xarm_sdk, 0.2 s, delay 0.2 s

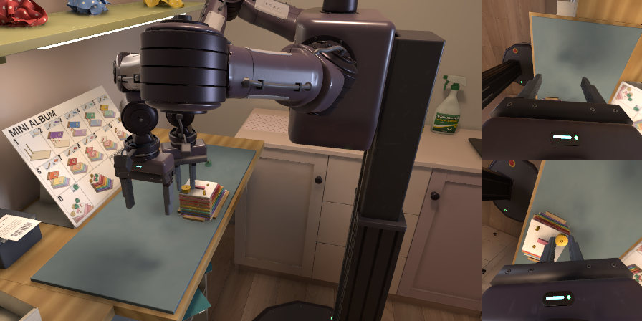R 395 78 108, 0 0 -100, 86 51 0, 25. L 402 270 167, 0 0 -100, 100 -2 0, 80. Base. Camera 68 868 615, 20 -87 -46, -97 -23 2
right.set_servo_cartesian([395.4, 77.8, 107.7, 180.0, 0.3, 120.8])
right.set_gripper_position(192)
left.set_servo_cartesian([402.1, 270.1, 167.2, -179.9, 0.0, 89.0])
left.set_gripper_position(616)
base.move(0.0, 0.0, 0.0)

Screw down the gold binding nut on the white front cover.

right.set_servo_cartesian([395.1, 78.2, 107.9, 179.8, 0.0, 71.9])
right.set_gripper_position(115)
base.move(0.0, 0.1, 0.0)
